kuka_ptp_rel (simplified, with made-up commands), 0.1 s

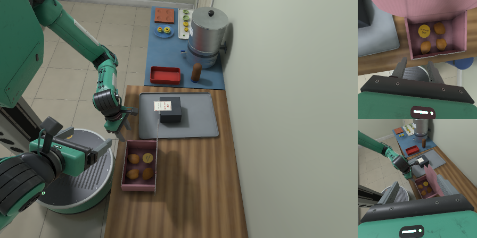R joints 37 63 -9 124 -66 80 -31, 463 -255 525, 19 78 -60, 98 -19 7, 96. L joints 31 10 -60 110 22 -104 57, 463 -40 164, 26 -9 -96, -18 -98 5, 52. Torso joints 763. Base. Camera 673 -496 1043, 1 55 -84, 99 12 9

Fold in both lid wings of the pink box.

R: PTP_REL {A1 -5.75, A2 -1.26, A3 1.91, A4 -1.51, A5 0.43, A6 -4.19, A7 -0.51}
R: GRIP(89.4)
L: PTP_REL {A1 0.70, A2 2.78, A3 1.97, A4 -0.09, A5 5.24, A6 4.03, A7 -6.91}
L: GRIP(45.1)
